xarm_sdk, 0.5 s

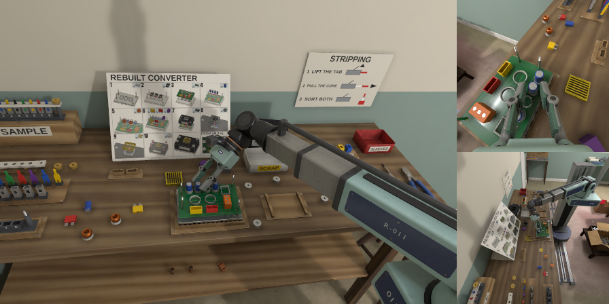R 514 -493 76, 66 38 -64, 50 -87 0, 27. Base. Camera 595 152 753, -18 -74 -64, -98 16 9
arm.set_servo_cartesian([513.8, -492.8, 76.3, -179.9, -50.0, 30.0])
arm.set_gripper_position(237)
base.move(0.0, 0.0, 0.0)

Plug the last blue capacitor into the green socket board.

arm.set_servo_cartesian([517.6, -492.4, 100.6, -180.8, -49.6, 30.7])
arm.set_gripper_position(200)
base.move(0.2, 0.0, 0.0)
